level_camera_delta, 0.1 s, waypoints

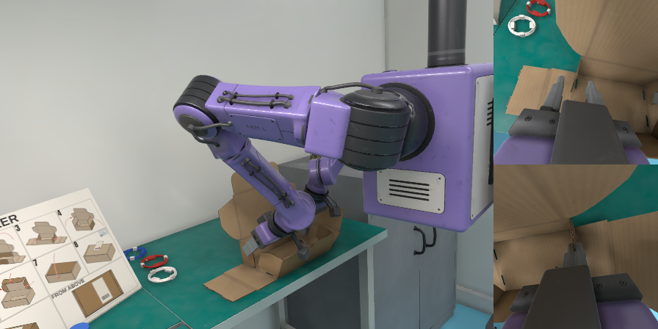R 134 457 1102, -26 92 30, 74 0 67, 3. L -16 430 949, -51 65 57, 75 0 67, 44. Base. Camera 504, -2 21 98, 100 9 0

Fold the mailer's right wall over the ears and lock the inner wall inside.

R500516496496497496497 L494528511500497501496 B500500499
